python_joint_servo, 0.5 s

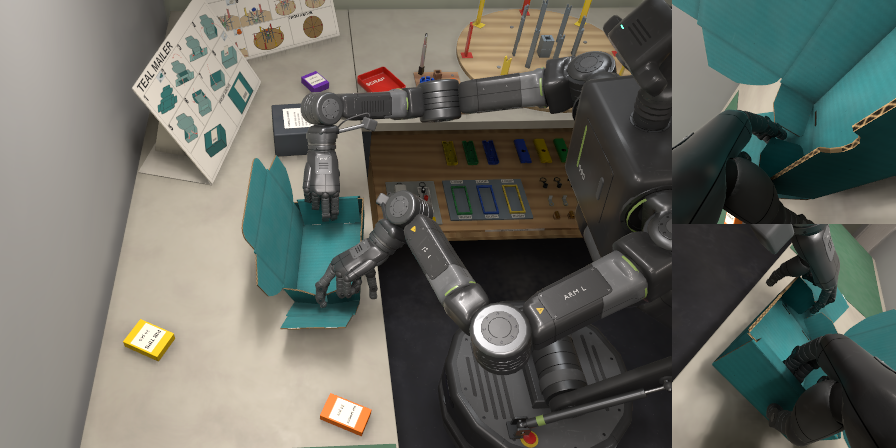R joints 72 19 -44 59 82 -88 -61, 600 -105 844, 0 0 -100, 1 100 0, 19, tips 16 32 123, 23 68 124, 6 64 124, -10 40 64, -21 39 55. L joints 78 22 -82 95 27 -99 71, 572 112 816, 5 32 -95, -98 -16 -10, 91, tips 15 6 124, 23 -99 126, 6 -100 125, -10 -40 66, -22 -39 59. Torso joints 213. Base. Camera 664 887 1922, -5 -66 -75, -100 5 2
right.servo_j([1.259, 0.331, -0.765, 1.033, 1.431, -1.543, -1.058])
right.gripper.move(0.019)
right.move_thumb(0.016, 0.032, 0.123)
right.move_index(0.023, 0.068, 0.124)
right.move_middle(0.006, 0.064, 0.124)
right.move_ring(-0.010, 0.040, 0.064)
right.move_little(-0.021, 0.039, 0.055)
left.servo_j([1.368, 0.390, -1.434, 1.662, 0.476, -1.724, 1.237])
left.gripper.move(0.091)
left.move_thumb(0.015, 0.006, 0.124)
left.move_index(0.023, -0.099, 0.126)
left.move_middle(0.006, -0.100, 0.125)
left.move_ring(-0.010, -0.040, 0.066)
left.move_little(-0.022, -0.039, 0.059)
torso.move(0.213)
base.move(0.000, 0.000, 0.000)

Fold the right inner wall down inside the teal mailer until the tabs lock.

right.servo_j([1.225, 0.330, -0.768, 1.018, 1.419, -1.514, -1.091])
right.gripper.move(0.023)
right.move_thumb(0.014, 0.029, 0.123)
right.move_index(0.023, 0.070, 0.126)
right.move_middle(0.006, 0.064, 0.125)
right.move_ring(-0.010, 0.041, 0.061)
right.move_little(-0.021, 0.040, 0.054)
left.move_index(0.023, -0.100, 0.126)
left.move_ring(-0.010, -0.040, 0.065)
left.move_little(-0.021, -0.040, 0.059)
